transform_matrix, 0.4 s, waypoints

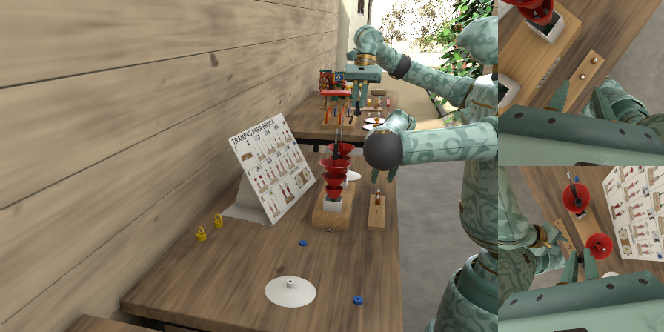R 492 -75 1096, 7 33 -94, 97 -23 -1, 13. L 398 -21 866, 16 -33 -93, -91 -42 -1, 44. Base. Camera 411 1286 1344, 30 -90 -33, -95 -31 -2
right matrix: 0.218 0.973 0.068 0.492 0.917 -0.229 0.328 -0.075 0.335 -0.009 -0.942 1.096; gripper: 0.013
left matrix: 0.385 -0.910 0.157 0.398 -0.849 -0.415 -0.326 -0.021 0.362 -0.008 -0.932 0.866; gripper: 0.044
base: 0.000 0.000 0.000

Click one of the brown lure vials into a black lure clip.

right matrix: 0.210 0.975 0.068 0.500 0.917 -0.220 0.333 -0.079 0.340 -0.007 -0.941 1.106; gripper: 0.010
left matrix: 0.451 -0.871 0.194 0.397 -0.807 -0.491 -0.329 -0.039 0.382 -0.008 -0.924 0.844
